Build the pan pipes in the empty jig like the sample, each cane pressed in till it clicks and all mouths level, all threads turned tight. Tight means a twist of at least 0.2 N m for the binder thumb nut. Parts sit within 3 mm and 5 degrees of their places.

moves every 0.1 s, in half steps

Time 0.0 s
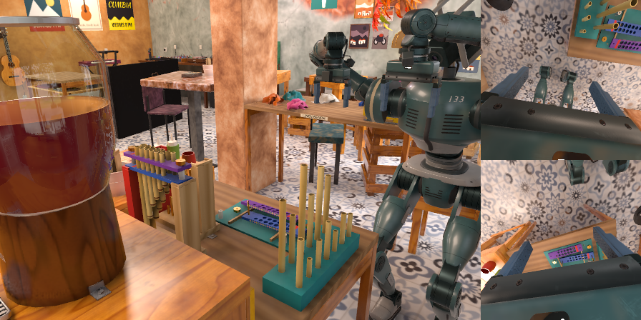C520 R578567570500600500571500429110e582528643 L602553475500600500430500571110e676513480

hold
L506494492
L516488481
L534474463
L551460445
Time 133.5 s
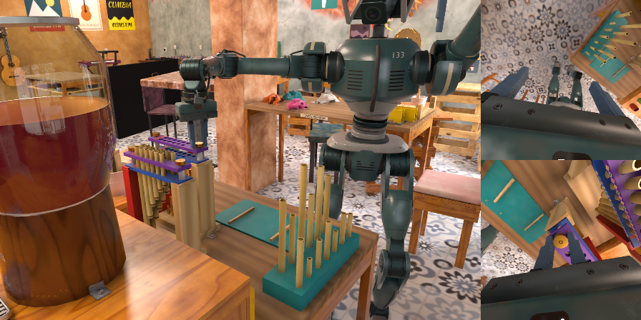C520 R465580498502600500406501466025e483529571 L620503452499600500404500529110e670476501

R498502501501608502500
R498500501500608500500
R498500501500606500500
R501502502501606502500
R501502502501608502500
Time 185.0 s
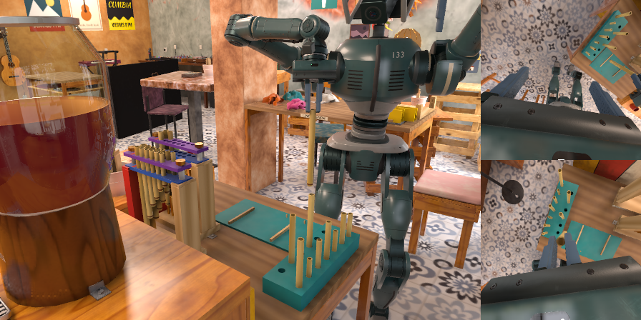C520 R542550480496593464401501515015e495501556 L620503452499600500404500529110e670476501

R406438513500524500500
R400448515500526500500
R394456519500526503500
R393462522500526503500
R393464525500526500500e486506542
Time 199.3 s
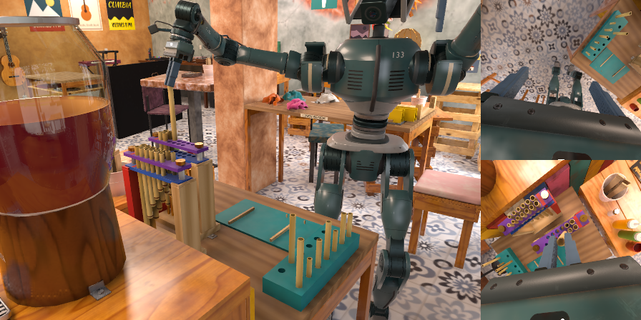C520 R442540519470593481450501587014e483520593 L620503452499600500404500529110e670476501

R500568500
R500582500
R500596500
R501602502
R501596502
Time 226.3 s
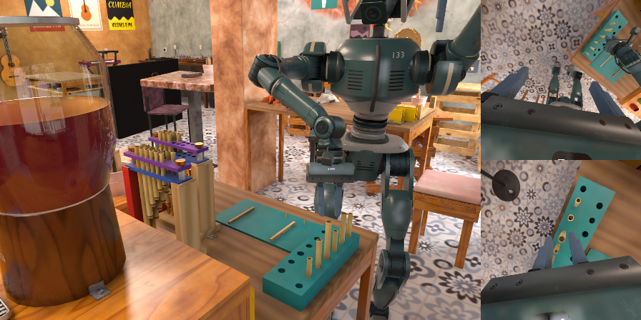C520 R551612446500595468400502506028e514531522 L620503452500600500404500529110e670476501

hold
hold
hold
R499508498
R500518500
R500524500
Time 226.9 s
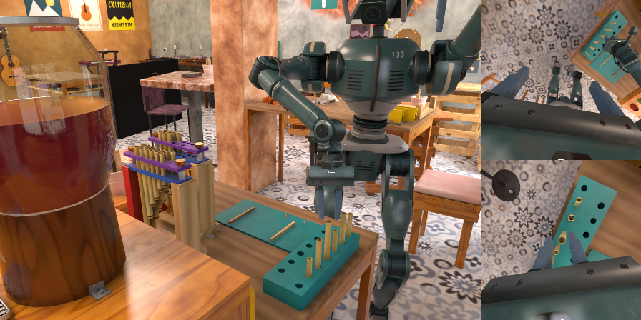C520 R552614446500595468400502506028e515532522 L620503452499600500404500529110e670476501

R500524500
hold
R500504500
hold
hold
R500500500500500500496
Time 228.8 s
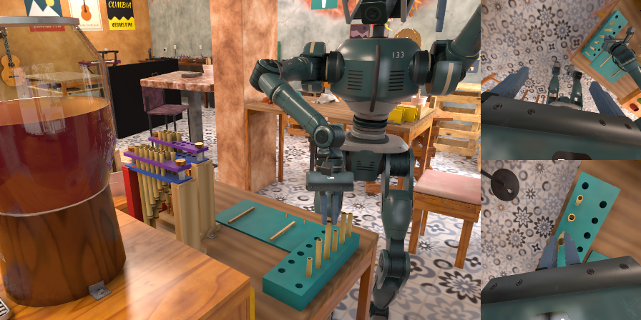C520 R551617446500595468400502506013e515533521 L620503452499600500404500529110e670476501

R500450500
R497422500e489452513
R492404503500502500500
R482396506500504500500
R467398512500508500500
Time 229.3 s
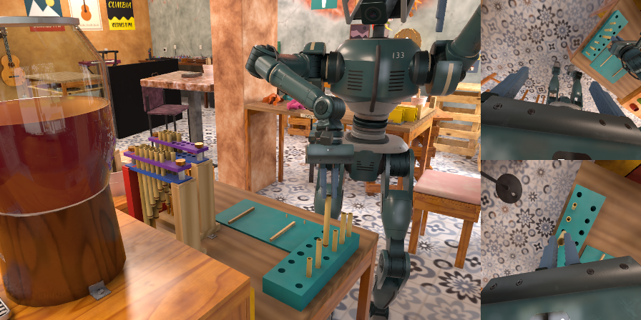C520 R550596446499595467400502507013e512522525 L620503452499600500404500529110e670477501

R451404518500510500500
R437414523502514499500
R427422528502516499500
R422434531500518500500
R417440535500520500500e466474552
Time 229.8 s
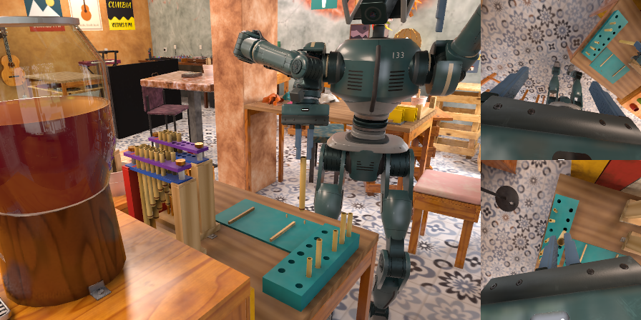C520 R533574453496595468402502520013e502513537 L620503452499600500404500529110e670477501

R412446538501522502500e468476555
R407452542501522502500e467482558
R407458545500522500500
R408458546500522500500
R412458548501522502500
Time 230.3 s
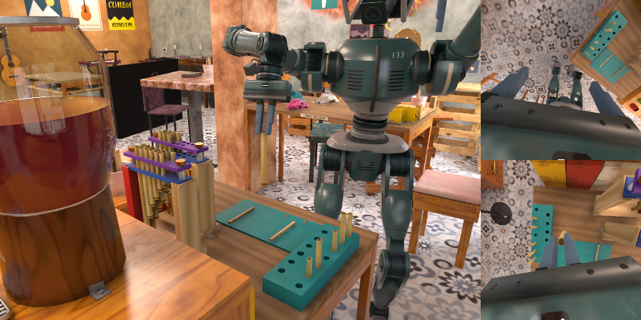C520 R511562462490595469407502537013e493509553 L620503452499600500404500529110e670476501

R411456551501522502500
R411458551500522500500
R412458553500522500500
R415458556500522500500e486496549
R416456558500522500500
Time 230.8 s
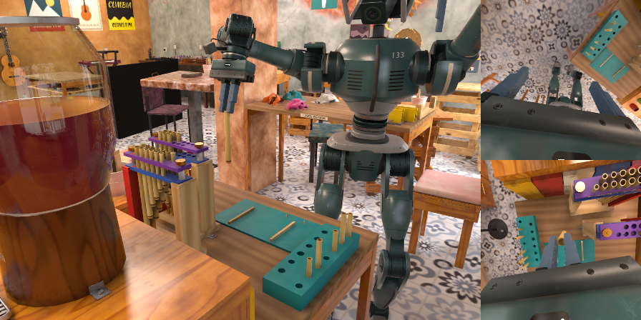C520 R485550478483594472417502556013e488509567 L620503452499600500404500529110e670476501

R417456559502522499500
R416458562503522500500
R419458562501522502500
R420458564501522502500
R421460569500522500500
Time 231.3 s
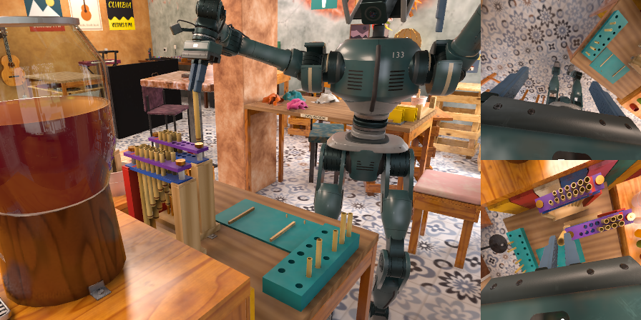C520 R463538494478595477430501572013e485510577 L620503452499600500404500529110e670476501

R422464570500522500500
R426478568501522502500e498502531
R430496564501522502500
R448514552501516502500
R471528528500508500500
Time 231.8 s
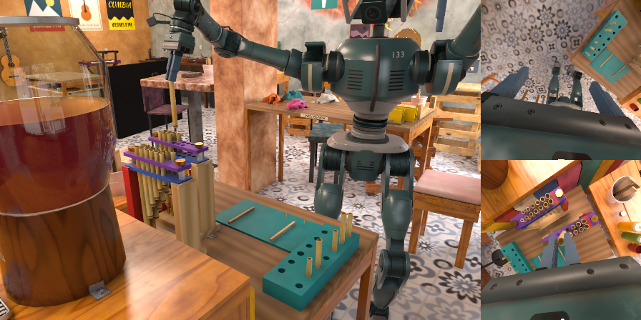C520 R445534511474595481445501583013e484513585 L620503452499600500404500529110e670476501

R488526511
R498514501
hold
R502500499
hold
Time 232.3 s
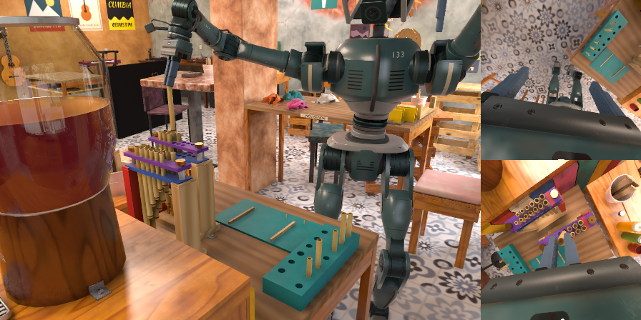C520 R443538512473595481446501584013e484515587 L620503452499600500404500529110e670476501

hold
R500514500
R500530500
R500544500
R500552500
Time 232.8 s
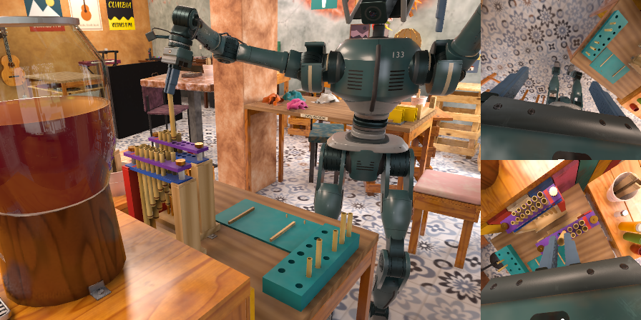C520 R443545512473595482446501584013e483517588 L620503452499600500404500529110e670476501

R500556500
R500556500
R500558500
R500564500
R500576500
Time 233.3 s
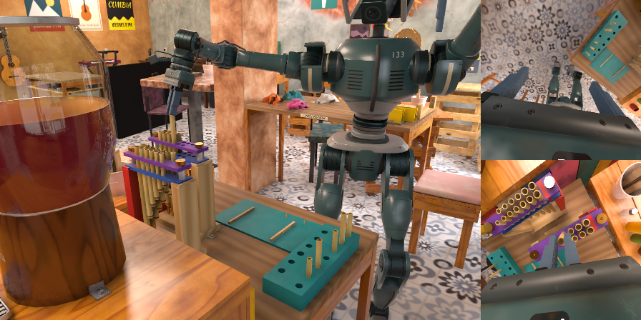C520 R443561512473595482446501584013e482523591 L620503452499600500404500529110e670476501

R500584500
R500570500
R500544500
R500520500
hold
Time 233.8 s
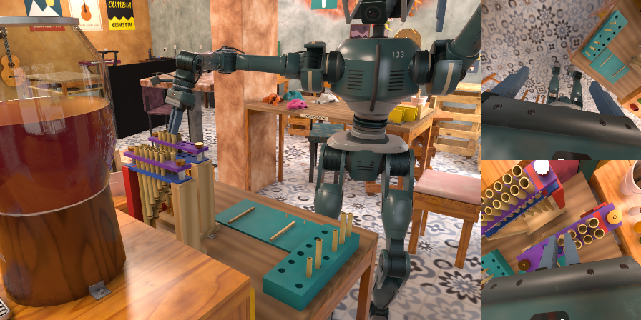C520 R443574512473595481446501584013e482527593 L620503452499600500404500529110e670476501

R500500500
hold
R500500500500500500515
hold
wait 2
R500496500
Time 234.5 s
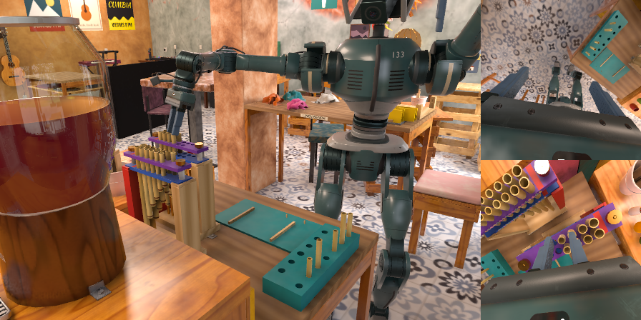C520 R443574512473595481446501584028e482527593 L620503452499600500404500529110e670476501

R500482500
R505468497500498500500
R526460481500494500500
R548464464500486500500
R570484447500480500500
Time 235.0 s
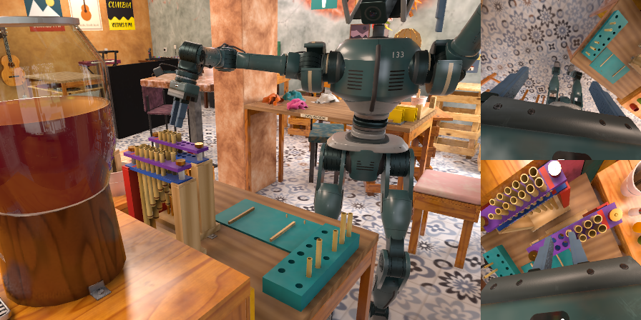C520 R448566508474595480442501582028e482525591 L620503452500600500404500529110e670476501

R586508438500476500500
R592526439502476499500
R594534443502476499500e503482463
R594538445500476500500
R592536447500476500500
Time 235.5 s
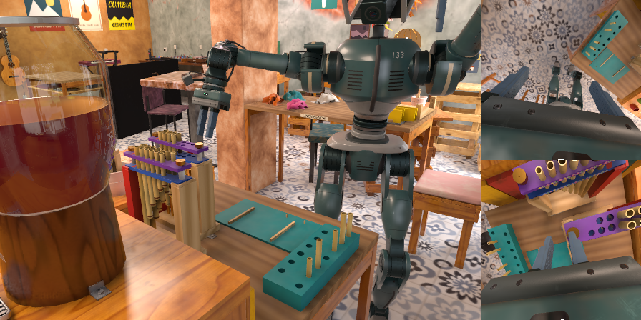C520 R472572493479595476426501567028e482521581 L620503452500600500404500529110e670476501

R594538450499476498500
R597538450499476498500
R600540454499474498500
R599538456500474500500e514490444
R599538459500476500500e519486437
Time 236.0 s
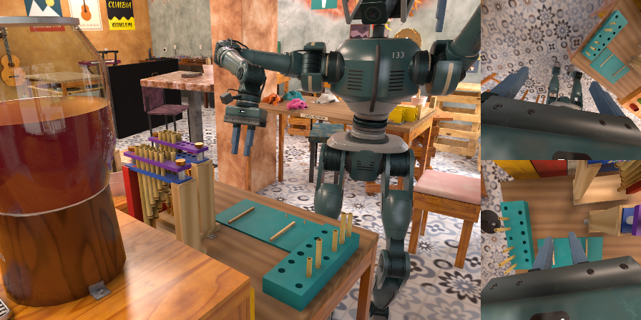C520 R498583480485595472412501548028e485519567 L620503452500600500404500529110e670476501

R600538461500476500500
R602538464499476498500
R603538466499476498500
R601538470500476500500
R602540471500474500500e537506432
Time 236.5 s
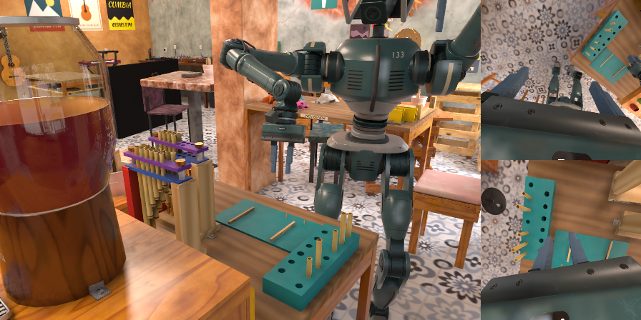C520 R526593471492595470404501528028e492520549 L620503452500600500404500529110e670476501

R603538473499474498500e541504434
R605538475499476498500
R605540479500476500500
R602544481500476500500
R594552484500476500500
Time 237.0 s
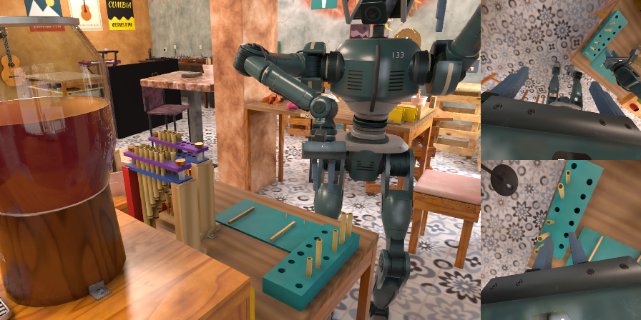C520 R553604465499595469400501506028e504523531 L620503452500600500404500529110e670476501

R583558490499480498500
R557552494499486498500
R525540497e522516482
R507522500500498500500e510504493
R502508499e503502498 Le502498499
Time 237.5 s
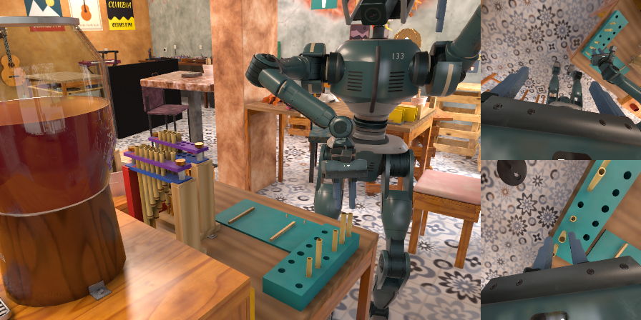C520 R566616464503595469400502495028e512530524 L620503452499600500404500529110e669477501

hold
hold
hold
hold
R498508501
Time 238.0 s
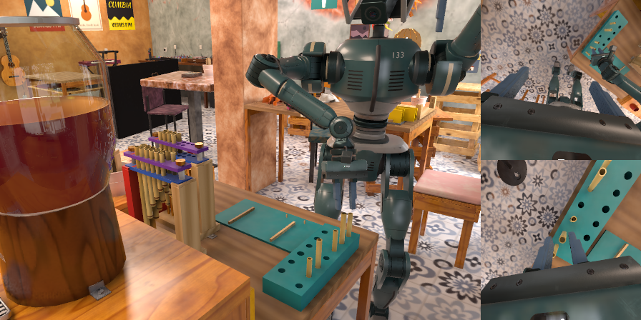C520 R566616464503595469400502495028e512530523 L620503452500600500404500529110e670476501

R498518501
R500526500
R500524500
R500514500
hold
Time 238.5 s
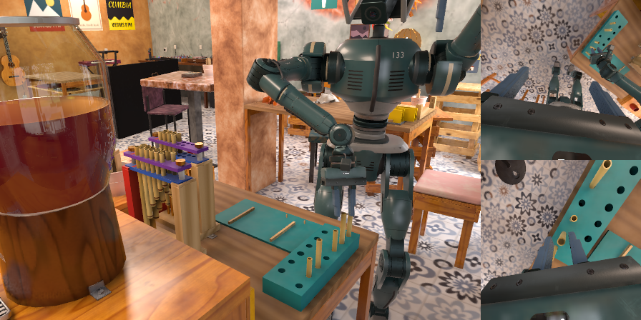C520 R566621464503595469400502495028e513533523 L620503452499600500404500529110e670476501

hold
R500498500500500500496
hold
R500500500500500500496
hold
R500500500500500500496
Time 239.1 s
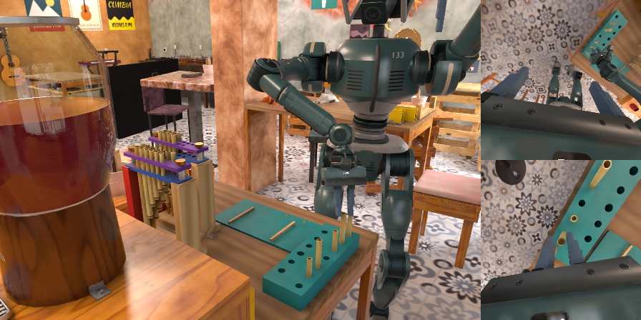C520 R566621464503595469400502495022e513533523 L620503452499600500404500529110e670476501

hold
R500500500500500500496
hold
R500500500500500500496
hold
R500498500500500500497
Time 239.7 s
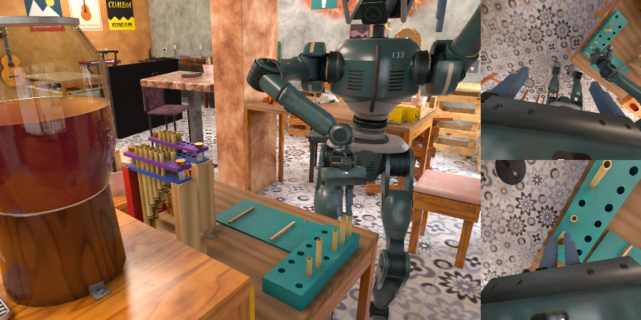C520 R566621464503595469400502495013e513533523 L620503452499600500404500529110e670476501

R500484500500500500497
R499462498500500500506
R496432501
R490408503500502500500
R469400505500508500500e473442531
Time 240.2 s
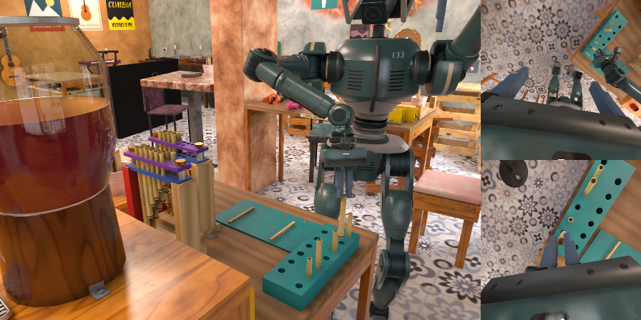C520 R564605464503595468400502496013e510526526 L620503452499600500404500529110e670476501

R447406508500514500500e466446542
R428416512500518500500e458456552
R416424516502520499500e456464559
R409432521503522500500
R406436523501524502500
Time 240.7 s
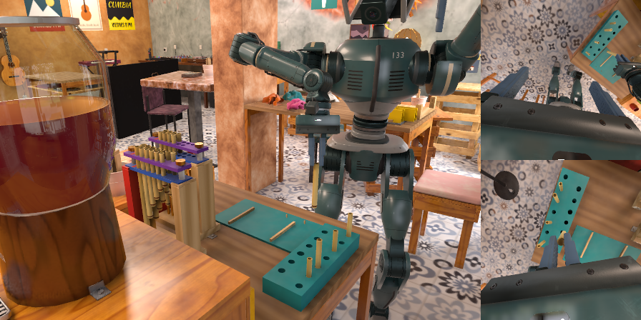C520 R543584468497595469401502514013e499515540 L620503452499600500404500529110e670477501

R404444524500524500500
R404446527500524500500
R402448531500524500500
R403448532501524502500
R402448535501524502500e476492563
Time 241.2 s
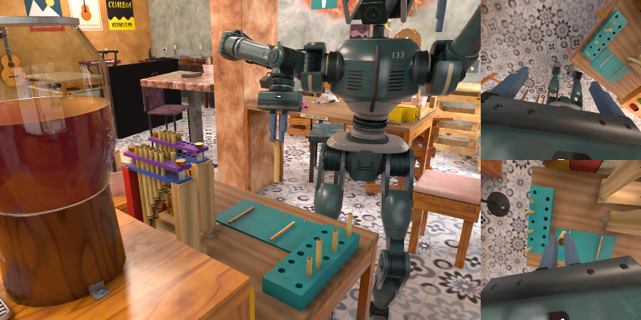C520 R518570476490595470406502535013e490513557 L620503452499600500404500529110e670477501

R403448537501524502500e481492560
R405448539500524500500
R406450540500524500500
R405448543501524502500
R408448546501524502500
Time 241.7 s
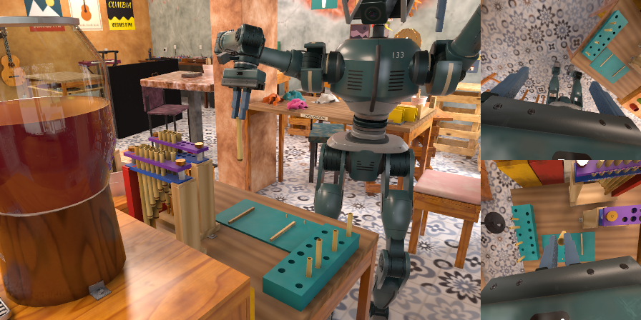C520 R495557485485595472415501552013e485513573 L620503452499600500404500529110e670476501

R409448548500524500500
R410448549500524500500
R410448552501524502500e497498534
R412448553501524502500e499496530
R413452557500526500500e499500526
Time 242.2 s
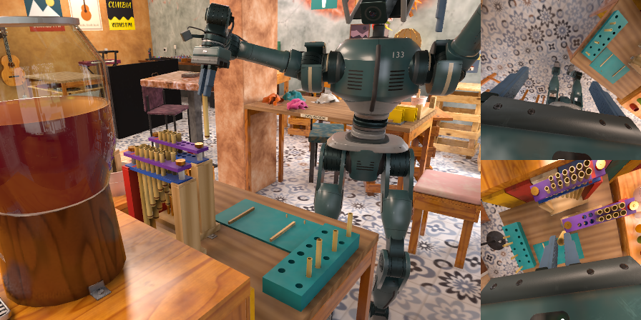C520 R468542500479595477430501571013e484514583 L620503452499600500404500529110e670476501

R413460560500526500500e499504526
R419476558501524502500
R428496554501520502500
R454516535501514502500
R477528519
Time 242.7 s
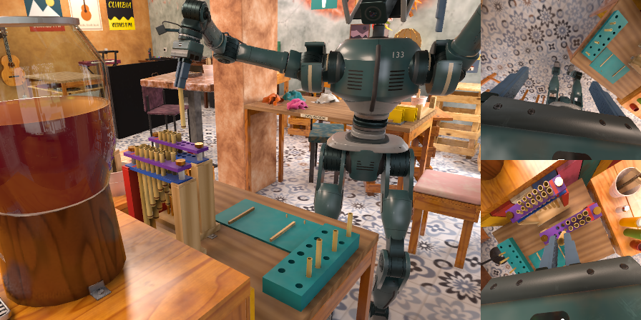C520 R451540513475595481444501583013e483517589 L620503452499600500404500529110e670476501

R493522505
hold
hold
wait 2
R500512500
R500526500
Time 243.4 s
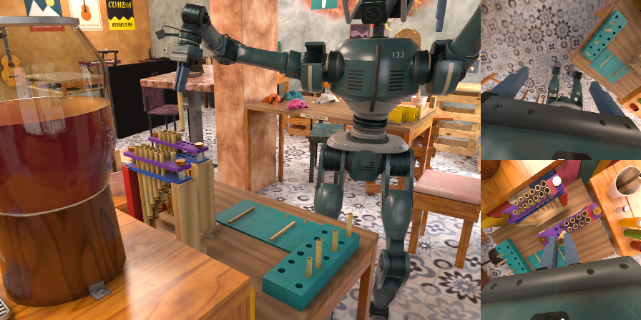C520 R451543513474595482444501583013e483519590 L620503452499600500404500529110e670476501

R500542500
R500550500
R500554500
R500552500
R501554502
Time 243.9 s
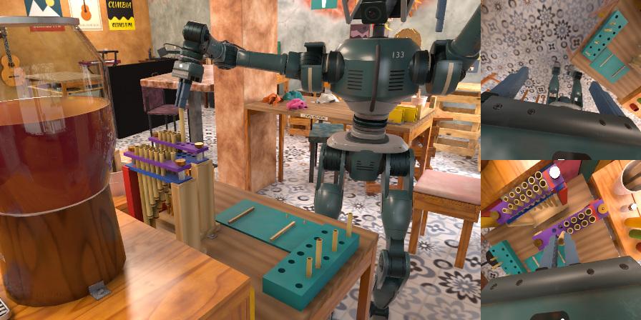C520 R450555513474595482444501583013e482524593 L620503452499600500404500529110e670476501

R501556502
R500566500
R500572500
R500560500
R500540500
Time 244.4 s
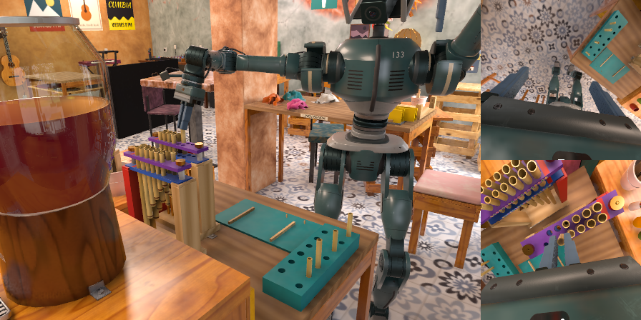C520 R451572513474595482444501583013e482528595 L620503452500600500404500529110e670476501

R500520500
hold
hold
hold
R500498500500500500515
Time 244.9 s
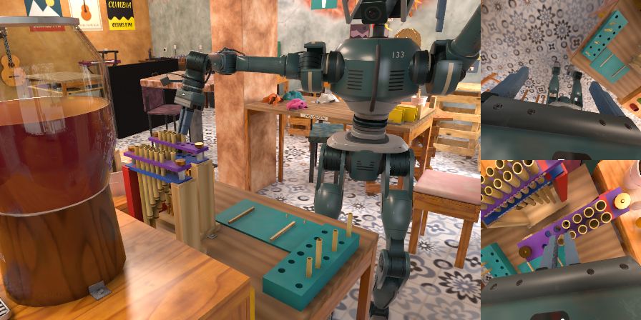C520 R451574513474595482444501583014e482529596 L620503452499600500404500529110e670476501

hold
hold
hold
R500492500
R502474499
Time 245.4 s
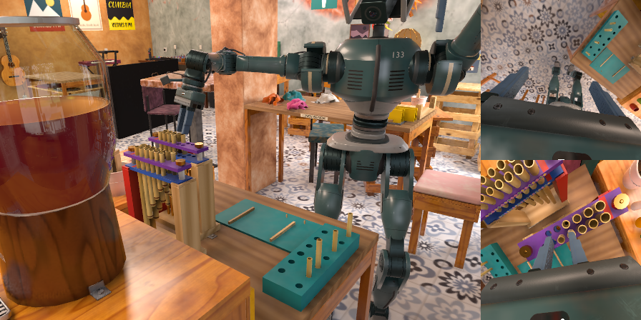C520 R451573513474595482444501583028e482529596 L620503452499600500404500529110e670476501

R511460487500498500500
R524454468500492500500e501472477
R542470445500484500500
R558498427500480500500
R571526417500478500500
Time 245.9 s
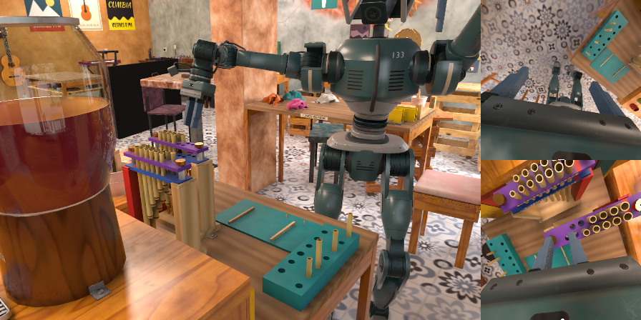C520 R461567500477595479435501576028e482523588 L620503452500600500404500529110e670476501

R574542418499476498500
R572548422499476498500
R571550427500478500500e511482436
R574552428500478500500
R575554429500478500500
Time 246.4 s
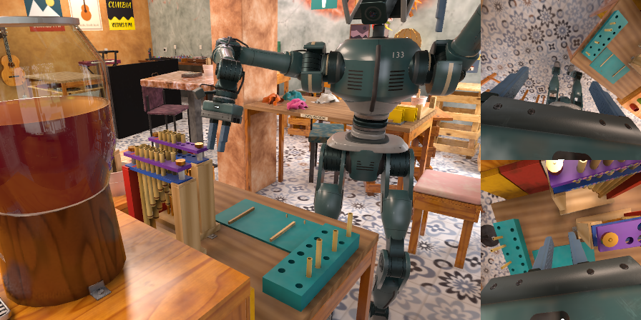C520 R481580480482595475420501560028e484518570 L620503452500600500404500529110e670476501

R576554431499478498500
R576552431499478498500
R578552434500480500500
R581554435500480500500
R582552436498478501500e537514427
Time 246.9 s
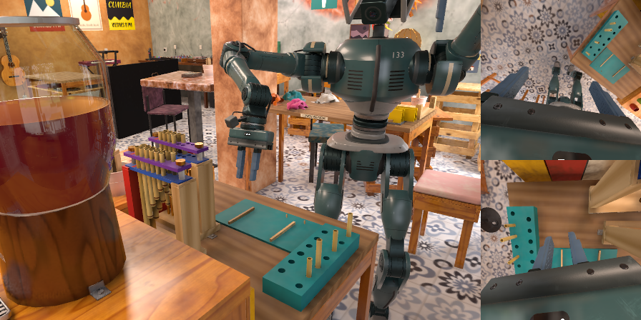C520 R502595463488595472410501544028e491521550 L620503452500600500404500529110e670476501

R584550438497478500500e541516427
R583550441499480498500
R586552441500480500500
R588552445500478500500
R588550447500478500500
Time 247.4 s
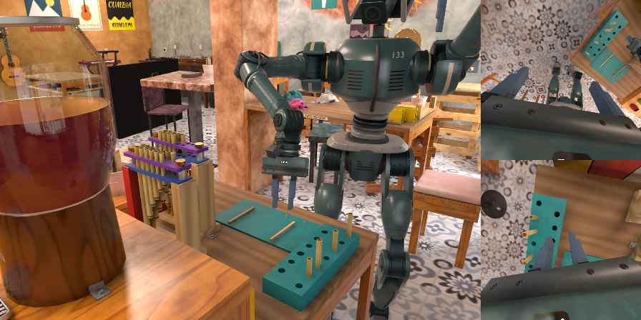C520 R525608447494595471403502526028e503528532 L620503452500600500404500529110e670476501

R589552449500478500500
R587550450500480500500
R574542459499484498500
R553530472497488500500
R531516485498492501500
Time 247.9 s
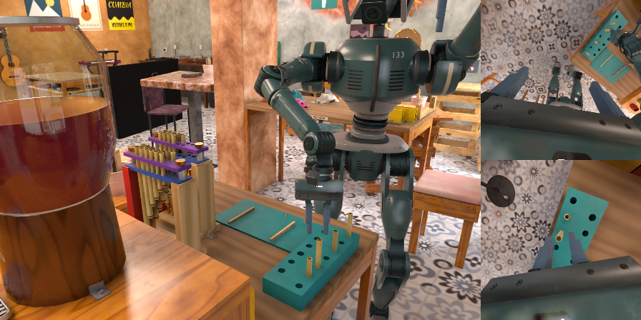C520 R543619437499595470401502512028e518538519 L620503452500600500404500529110e670476501

R513506493
hold
hold
hold
R498510501
R498520501
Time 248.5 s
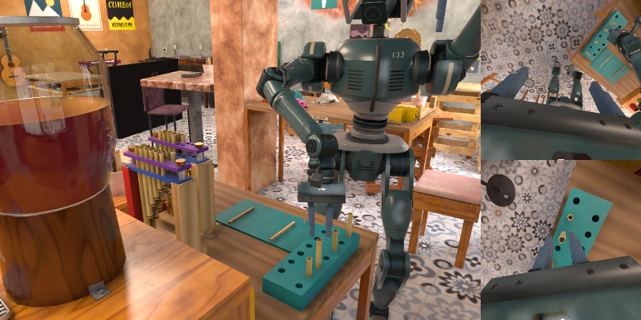C520 R544621437498595470401502511028e520539519 L620503452499600500404500529110e670476501

R500526500
R502522499
R500514500
hold
hold
hold
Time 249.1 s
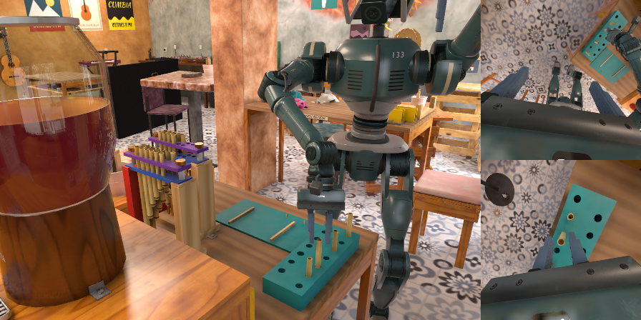C520 R544625437499595470401502511028e521542518 L620503452499600500404500529110e670476501

R500500500500500500496
hold
R500500500500500500496
hold
R500500500500500500496
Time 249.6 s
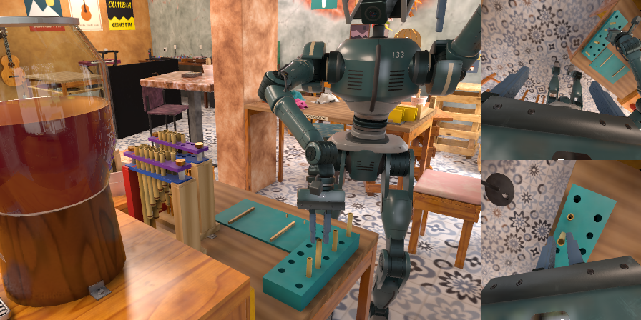C520 R544625437499595470401502511020e521542518 L620503452499600500404500529110e670476501

hold
R500500500500500500496
hold
R500500500500500500497
hold
R500500500500500500497
R500500500500500500497
R500490500500500500497
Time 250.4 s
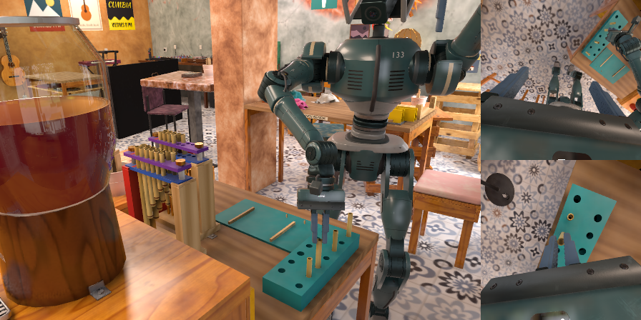C520 R544625437499595470401502511012e521542518 L620503452499600500404500529110e670476501

R500474500
R500448500
R498422501e483448507
R486402505500504500500e478436513
R468398513500508500500
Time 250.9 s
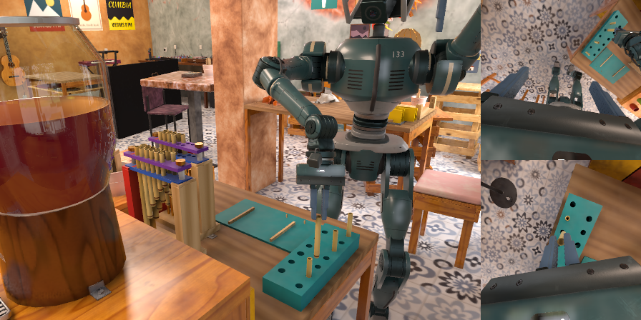C520 R542606438498595469401502513012e517532520 L620503452499600500404500529110e670476501

R451408525502510499500
R436414531500514500500
R428424537500516500500
R421430541500518500500
R418438544502518499500
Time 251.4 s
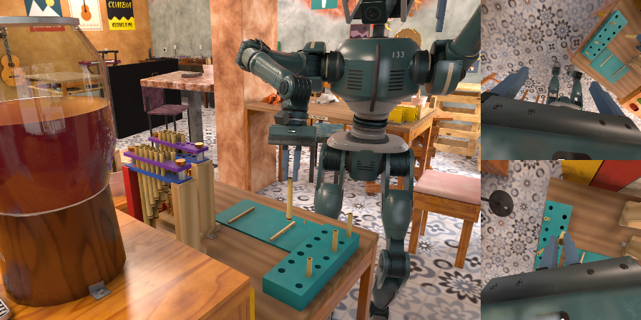C520 R524585447494595470403502526012e505519532 L620503452499600500404500529110e670476501

R415444546502520499500
R416448550500520500500
R413450554500520500500e464474563
R415450556500520500500
R417450556503522500500
